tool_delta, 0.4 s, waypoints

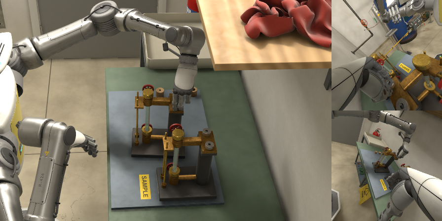R -217 1176 1028, 0 100 0, 70 0 71, 104, tips 9 -10 133, 25 112 135, 7 113 135, -11 113 131. L 108 1220 1337, 1 100 -1, 15 0 99, 12, tips 16 -35 133, 25 -69 136, 6 -57 133, -12 -47 60. Base. Camera 1472, 3 68 73, 100 -5 0

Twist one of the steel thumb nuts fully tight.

R503498499500500500500t500500500i500500500 L512500498499501501488t504469487i497523492m500510494r500500500 B500500500
